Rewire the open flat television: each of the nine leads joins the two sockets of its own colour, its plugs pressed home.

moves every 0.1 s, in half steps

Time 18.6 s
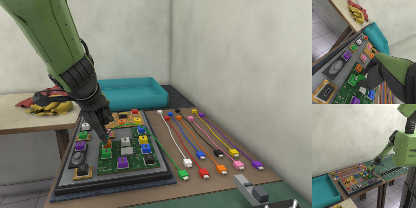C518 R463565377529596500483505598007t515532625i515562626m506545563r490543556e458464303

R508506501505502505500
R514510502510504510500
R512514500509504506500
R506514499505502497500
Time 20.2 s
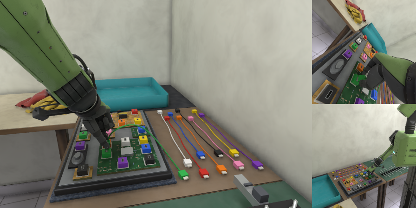C518 R464570377529595506485498599006t513533624i516562625m506545563r490543556e451472300

R488502498
R488504498
R488504498500502500500
hold
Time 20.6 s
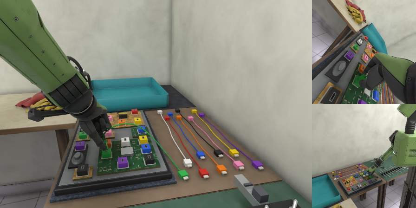C518 R461571377529595506485498599006t514533624i515562625m506545563r490543556e449473299

R498500498500500500500
R504500499
R506500499
R504500499t502517494i503483494
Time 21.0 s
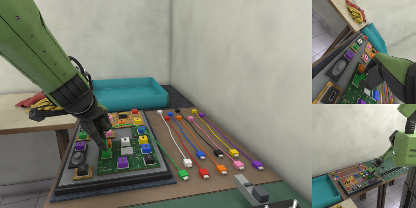C518 R462571377529595506485498599006t514533624i515562625m506545563r490543556e450473299

Rt502518494i503481494
hold
Ri503481493
Rt503519494
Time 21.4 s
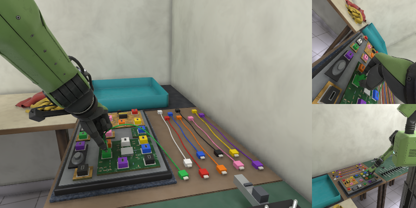C518 R462571377529595506485498599006t514533624i515562626m506545563r490543556e450473299

Rt503516495i503483494
Rt502511497i502489497
Rt502509498i501491498
hold
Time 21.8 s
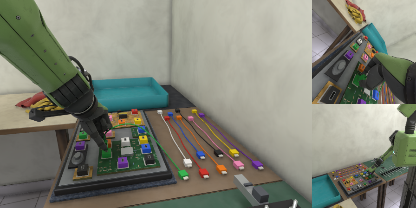C518 R462571377529595506485498599006t514532624i515562626m506545563r490543556e450473299

Ri501490497
Rt502510498
hold
hold
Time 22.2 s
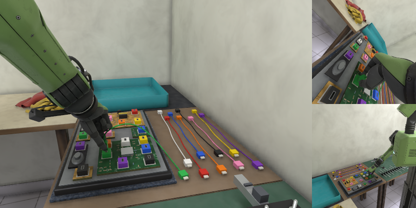C518 R462571377529595506485498599007t514532625i515562626m506545563r490543556e450473299

hold
hold
hold
hold
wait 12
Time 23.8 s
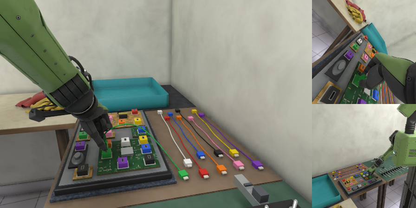C518 R462571377529595506485498599007t514532625i515562626m506545563r490543556e450473299

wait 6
Rt502511497i502489497
Rt502516495i503485495
Ri503484495
R500500500506496503500t502516495
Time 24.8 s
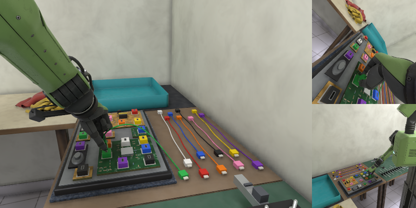C518 R462571377529596506485498599006t514532625i516562626m506545563r490543556e450473299

R500500502511490506500
R500500502507498507500
R500500502499512506500
R502502498499514508500
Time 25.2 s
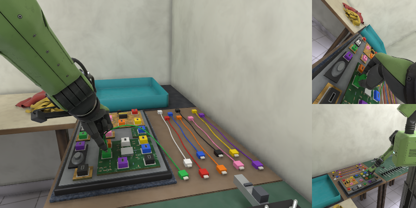C518 R462571377524597509487494599006t514532625i516562626m506545563r490543556e450473299

R506502491502510513500
R506504489506500511500t503518494i502482494
R504504490508488501500t503521493i503478492
R498502498502484488500t504524491i504475490
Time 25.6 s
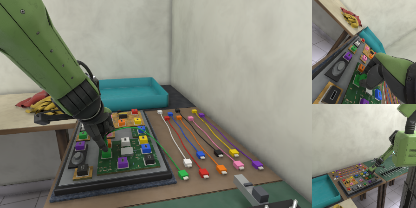C518 R463571376520597514484489598005t513533624i516562626m506545563r490543556e451472299

R491502505496488479500t505527489i505472488
R495500505495502493500t505530487i506469486
R504500501501520516500t505532486i506468485
R507502497502514513500t505531486i506469485
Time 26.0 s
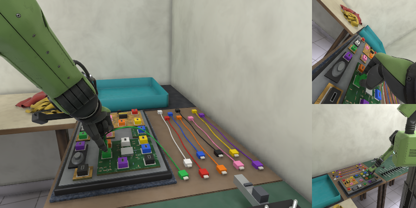C518 R462572377520597511489491599005t513534624i516562626m506545563r490543556e450473299

R501506492495494491500t505530487i506470486
Rt506531486i506468485
R501504496500498498500
R503504496501502504500
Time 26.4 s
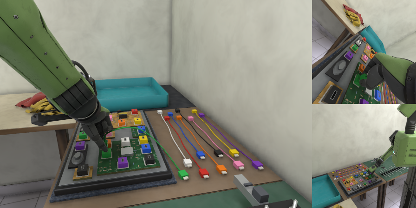C518 R462572376523597512485492599004t513534624i515562626m506545563r490543556e449473299

hold
hold
R503502496500500500500
Rt506532486i507466484
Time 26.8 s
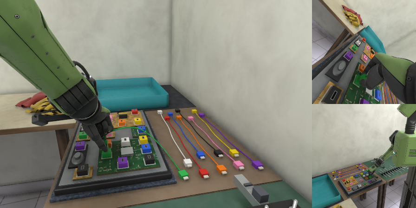C518 R462572376522597512485491599004t513534624i515562626m506545563r490543556e450473299

R501506492499494494500t506532485
R502508490498490489500
R503506494501506504500
R506506499503522519500i507465483
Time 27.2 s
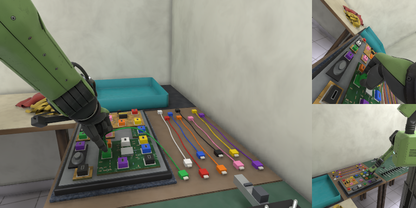C518 R462572376524596513484491598004t513535624i515563626m506545563r490543556e449473299

R504506499499514508500
R503508494493500493500
R504510489497496493500
R507510485504496501500
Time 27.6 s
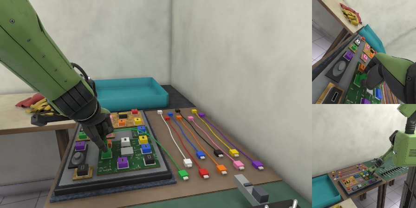C518 R462572376522597512488490599004t512535624i515563626m506545563r490543556e449474298

R507510485502496500500
R506510489499498496500
hold
hold
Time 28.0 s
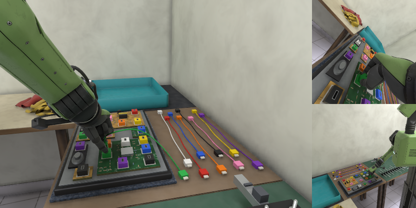C518 R462573376522596514486489598004t513535624i515563626m506545563r490543556e448475298

hold
R501504494498500500500
R500502498500500500500t506531486i507465483
R500502498t505522491i505474489m500500502r500499502
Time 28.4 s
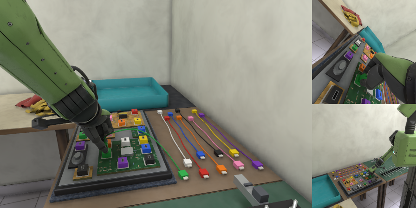C518 R462573376522596514486489598004t513535624i515563626m506545563r490543556e448475298

Rt503505498i501491497m500499504r500497506
Rt502493500i500503499m500499509r500498506
Rt502492501i500505500m500499506r500497507
Rt502492501i500505500r500499506
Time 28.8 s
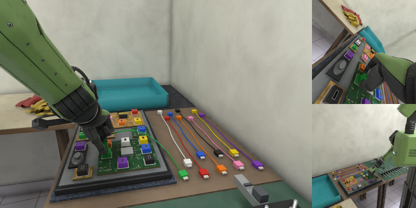C518 R462573376522597514486489598012t514528624i515567626m506543570r490540563e448475298

Rm500500503r500500504
Rt501499500i500501500m500500504
R500496502498500500500m500500504
R501484506489498494500t500501500i500499500m499501505
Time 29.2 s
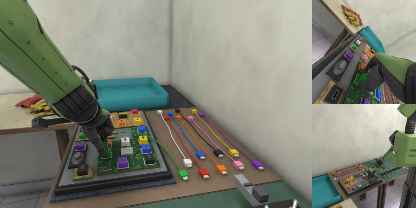C518 R462573376522597513486490599015t515526624i515569626m507543573r490540566e448474298

R500472510482496489500t500505500i500495500m500501502
R501470508487496496500i500494500
R502478502493498505500t500509500i500494500m500500499
R500488500t500504500i501494500
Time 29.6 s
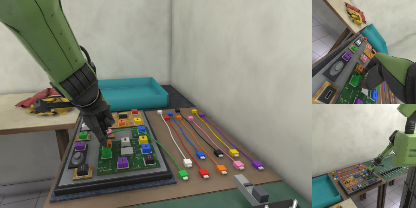C518 R463567377524597504484500599006t515532625i515562626m506544575r490540566e456467302

R500494500500500502500t500504500i501494500
Rt500502499i501496499m500500499
R498502500t501513496i502487495m500500497r500500498
R498504498500500498500t500503499i500496499m500500499r500500499
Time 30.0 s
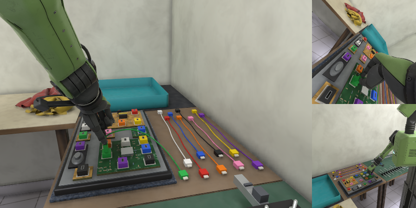C518 R463567377524597504484500599000t516539623i517554624m506544573r490540565e456466302

R500506498500500498500t501511496i502489496m500500498r500500498
R503506496t502521491i504479490m500500497r500500497
R505506495t503526487i505474486
R507506495500500498500t503522490i504477488m500500497r500500497
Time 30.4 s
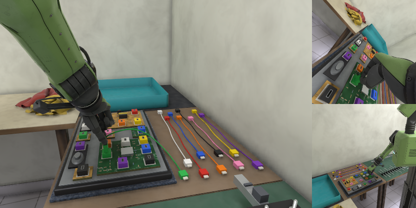C518 R463568377525597505484499599000t516541622i517552623m506544570r490540562e455467302

R507508497i504478489m500500497r500500497
R505510493t502519492i504480491m500500497
R504512489t502517493i503483492m500500497r500501497
R504510490498500498500t501515495i502485494m500500497r500501497
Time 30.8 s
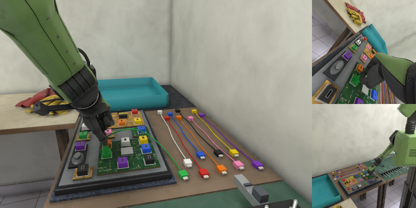C518 R463568377526596506483498599000t516540623i517552624m506544567r490541559e454468301

R506510491t501511496i502489495m500500497
R506510491t501508497i502491497m500500497r500501498
Rt500506498i501494498
Rt500504499i500496499m500501498r500501499
Rt500506499i500495499r500501499
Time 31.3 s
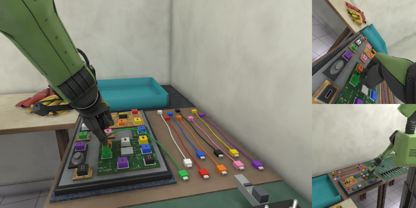C518 R463568377527596506483499599000t515539623i517551624m506545563r490542556e454469301

Ri501496499
R506510491i501495498
R503508492t500502499i500500499m500500502r500499502
R503506496t500493501i499509501m500499503r500499505
R500502498t500487501i498516501m500499509r500496507
